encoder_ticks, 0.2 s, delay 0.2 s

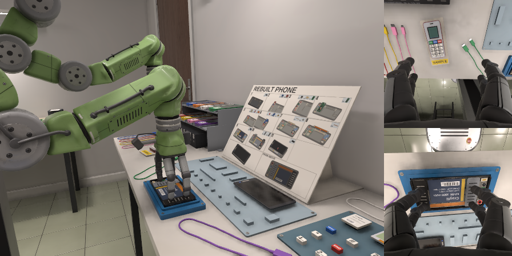R joints -14 -23 30 102 132 138 53, 365 -105 38, 1 8 -100, 0 100 8, 89, tips 18 -52 146, 18 52 147, -18 52 147, -18 -52 145. L joints 15 -32 87 60 65 -154 141, 430 290 173, 0 0 -100, 0 -100 0, 126, tips 18 74 147, 18 -74 147, -18 -74 147, -18 74 147. Torso joints 730. Base. Camera 207 -693 303, 34 92 -19, 93 -36 -5
1885,1789,2389,3213,3549,3618,2653,89,18,-52,146,18,52,147,-18,52,147,-18,-52,145,2214,1689,3038,2728,2792,293,3650,126,18,74,147,18,-74,147,-18,-74,147,-18,74,147,730,0,0,2048

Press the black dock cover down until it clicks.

1910,1802,2355,3208,3609,3574,2664,88,18,-52,146,18,53,147,-18,52,147,-18,-51,147,2212,1694,3039,2721,2792,292,3653,126,18,74,147,18,-74,147,-18,-74,147,-18,74,147,729,0,0,2048
